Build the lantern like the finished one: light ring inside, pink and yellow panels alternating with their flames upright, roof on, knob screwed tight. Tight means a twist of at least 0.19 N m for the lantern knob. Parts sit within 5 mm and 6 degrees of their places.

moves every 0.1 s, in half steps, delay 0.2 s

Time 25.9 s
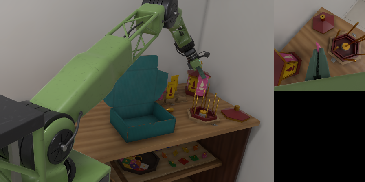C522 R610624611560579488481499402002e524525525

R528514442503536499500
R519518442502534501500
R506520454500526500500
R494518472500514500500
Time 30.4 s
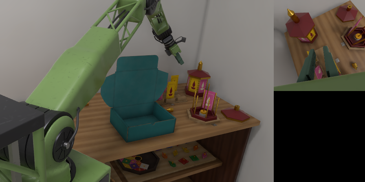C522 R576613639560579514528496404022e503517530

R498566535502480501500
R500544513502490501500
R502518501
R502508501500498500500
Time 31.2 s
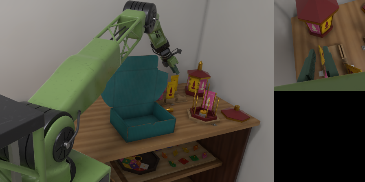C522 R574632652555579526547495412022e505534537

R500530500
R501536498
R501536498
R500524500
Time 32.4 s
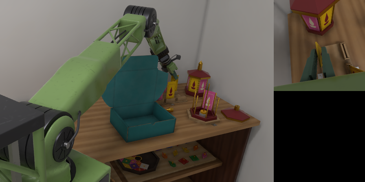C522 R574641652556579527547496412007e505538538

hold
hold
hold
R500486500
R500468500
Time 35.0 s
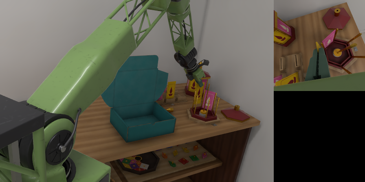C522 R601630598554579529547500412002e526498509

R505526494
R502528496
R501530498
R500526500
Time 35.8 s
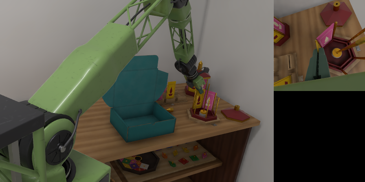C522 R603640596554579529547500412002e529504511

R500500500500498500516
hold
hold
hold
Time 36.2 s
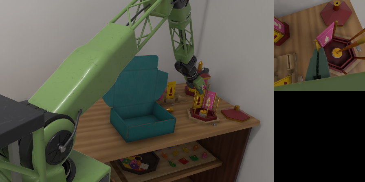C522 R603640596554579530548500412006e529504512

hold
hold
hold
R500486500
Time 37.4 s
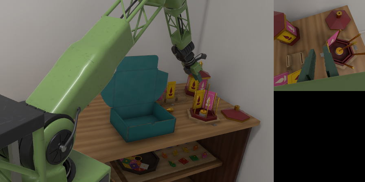C522 R596621603555579529547499412022e521494510

R424498575
R424506575498500499500
R424512575
R424520575498502499500
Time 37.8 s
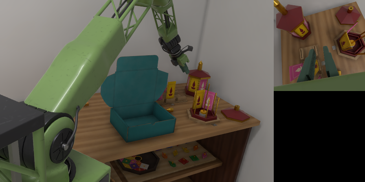C522 R579618619555579527547498412022e509497517

R429528571
R436540566498500499500
R447546554
R467544532
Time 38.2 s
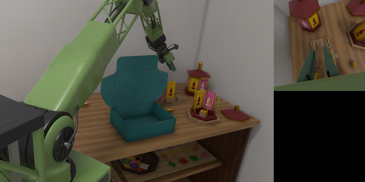C522 R563622635555579525546496411022e498507527

R486532513
R499518502
hold
hold
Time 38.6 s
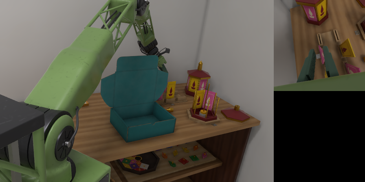C522 R555631642555579525546496411022e494517533

hold
R501508498
R501518498499500502500
R501530498
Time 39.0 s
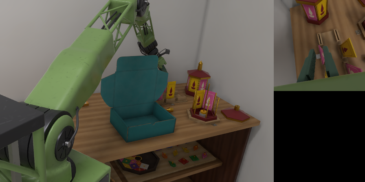C522 R555632642555579525546496412022e494518534

R501538498
R501534498500498500500
R500524500
R500510500
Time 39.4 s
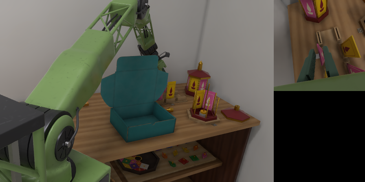C522 R555637642555580525547496412022e495521535

hold
R500500500
R500500500500500500478
hold
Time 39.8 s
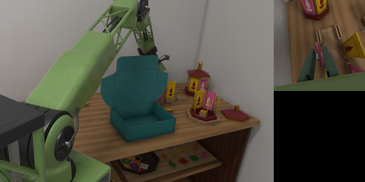C522 R555641642555580525547496412022e495523536

hold
hold
hold
hold
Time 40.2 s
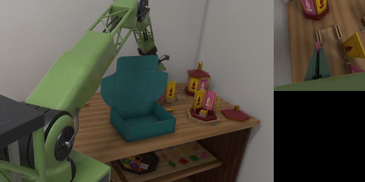C522 R555641642555580525547496412003e495523536

hold
hold
R500486500
R500466500
R500436500
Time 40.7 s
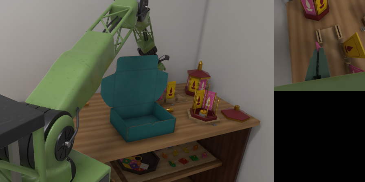C522 R555641642554580526547496412002e495523536

R500414500
R505400496
R510394489
R518396478502500501500
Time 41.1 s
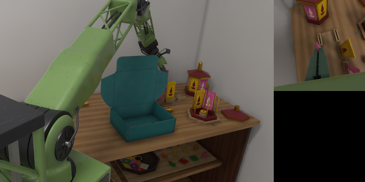C522 R555628642555580526547496412002e494515532

R524400467
R531406458
R538414450
R549426437
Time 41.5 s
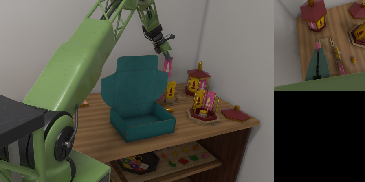C522 R559606638554580526547497412002e495500524

R555436429
R558450424
R560460421502502501500
R562472417
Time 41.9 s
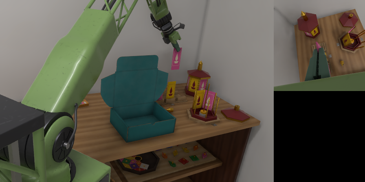C522 R569589625554580527547497412002e499484512

R564480416
R567492415
R568502414
R565510414
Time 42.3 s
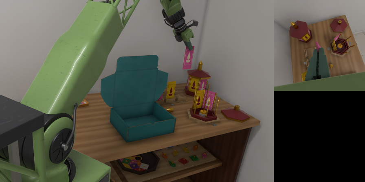C522 R582582607554580527547498412002e506473500

R564518416
R565530419502500501500
R564538421
R561548423
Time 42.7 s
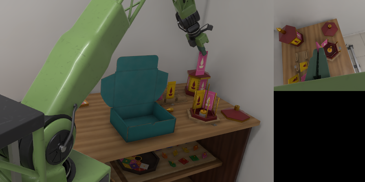C522 R597584588554580527547498412002e515467490

R557558430
R552572439
R547582450
R532596469
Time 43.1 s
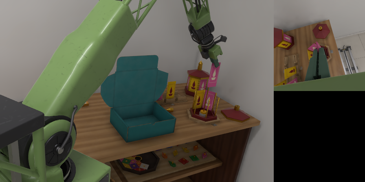C522 R611594572554580528547499412002e526468484

R520602488502500501500
R505600507
R494588520
R491564522
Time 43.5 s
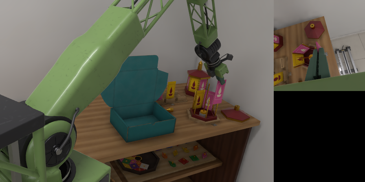C522 R618615565553580528547500412002e536478486

R491538518
R495516509
hold
hold
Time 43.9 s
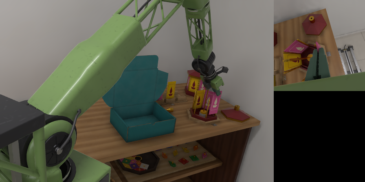C522 R617629569553580528547500412002e539488494

hold
hold
R497508505
R494516511
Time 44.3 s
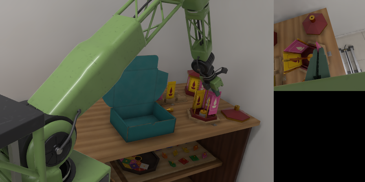C522 R617630569553580528547500412002e539489494

R493522512
R496526507
R498528504
R499530502
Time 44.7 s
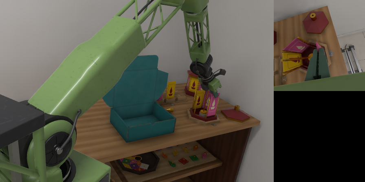C522 R616633571553580528547500412002e539491496

R500524500
R500520500
R500512500
hold
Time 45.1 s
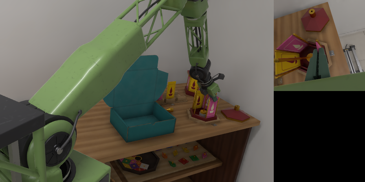C522 R616639571553580528547500412002e540495498

hold
hold
R500500500500500500516
hold
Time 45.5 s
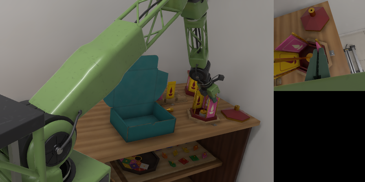C522 R616640571553580528547500412002e541496499

hold
hold
hold
hold
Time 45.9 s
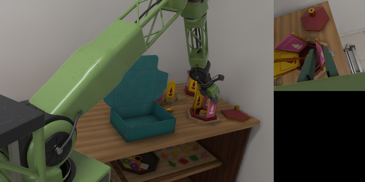C522 R616640571553580528547500412022e541496499

hold
R500486500
R500468500
R500440500
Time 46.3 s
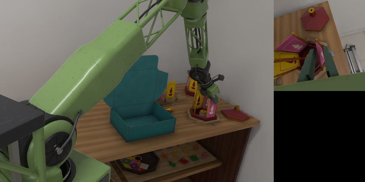C522 R616640571553580528547500412022e541496499

R496418503
R485404512
R471404521
R456414536497500501500
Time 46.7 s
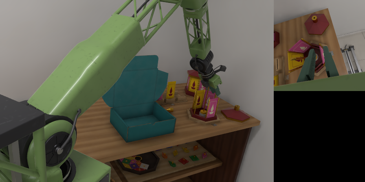C522 R615625572553580528547500412022e537488495

R443426545
R430446556
R423464561
R419480564498500499500
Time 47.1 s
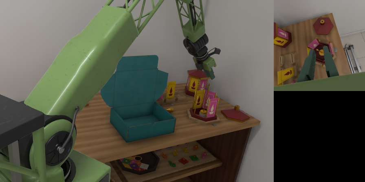C522 R604608580553580528547499412022e527477493

R418490566
R417500567
R416510565
R416518565
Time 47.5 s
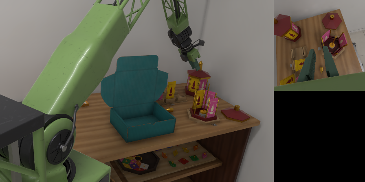C522 R586604594554580527547498412022e514476499

R418522566497500501500
R419528564
R419532564
R420536562
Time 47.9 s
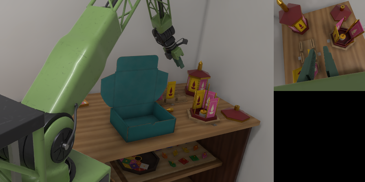C522 R568608608553581526547497412022e503481508

R422540563
R424546559
R427550557
R435556552498498499500
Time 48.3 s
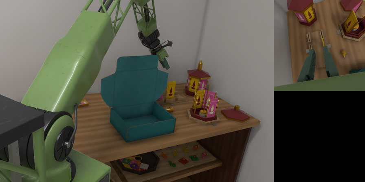C522 R551616621553581526547497412022e493490518

R444558543
R466548525
R485534510
R499516502
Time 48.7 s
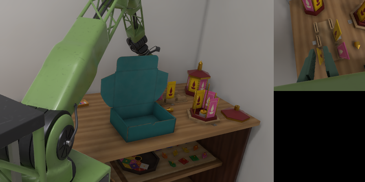C522 R537628631553581525547496412022e485502528

R500508500
hold
hold
R500510500
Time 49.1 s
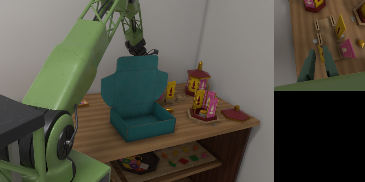C522 R536631632553581526548496412022e484505530

R501520498
R500532500
R502538501501500498500
R502534501
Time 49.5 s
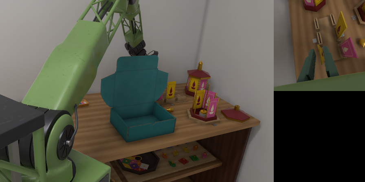C522 R536634632553581525548496412022e484506531

R500526500
R498512499
hold
hold
